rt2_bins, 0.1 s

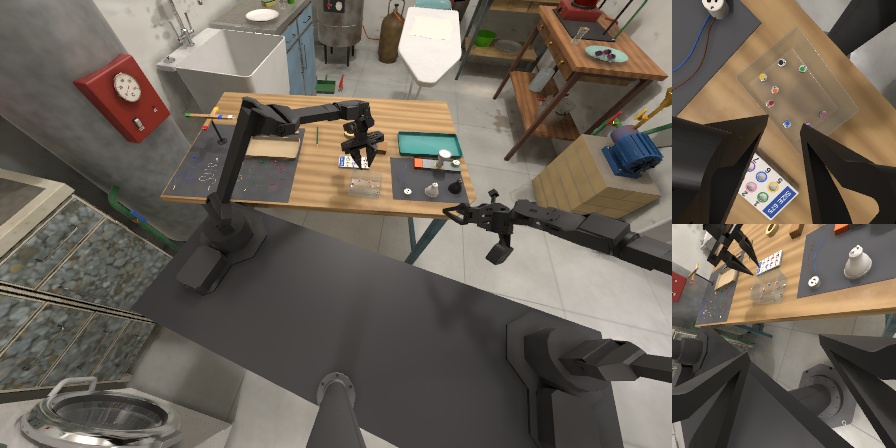R 301 -147 181, 31 69 -65, 60 -67 -43, 66. L 476 157 88, -16 -22 -96, -73 68 -4, 32. Camera -144 25 691, 48 19 -85, 37 -93 0

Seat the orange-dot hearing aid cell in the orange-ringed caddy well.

0 128 128 128 128 128 128 0 126 127 128 125 128 159 152
